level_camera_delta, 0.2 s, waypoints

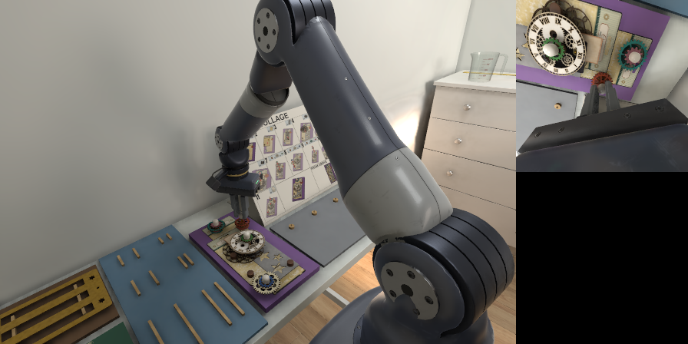R -80 473 675, 0 100 0, -94 0 34, 15. Base. Camera 537, -3 46 89, 100 7 0

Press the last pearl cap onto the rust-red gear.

R499514499500500500485 B500500500
